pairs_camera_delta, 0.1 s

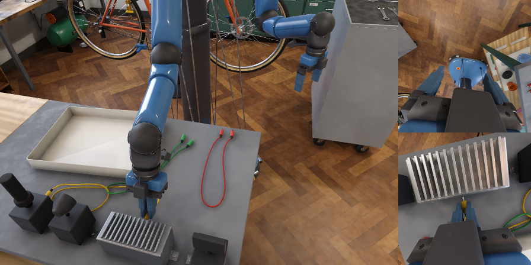R -138 214 745, -5 90 43, -96 -16 23, 11. L 409 -189 1044, 4 73 68, -79 44 -43, 94. Base. Camera 1573, -4 -73 -68

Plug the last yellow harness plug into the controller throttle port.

R: position x=-3 y=+5 z=-6 rotation rx=-0.1 ry=+0.0 rz=+0.0 grip=-11 | L: position x=+0 y=+0 z=+0 | base forward=+0 left=+0 turn_left=+0.0
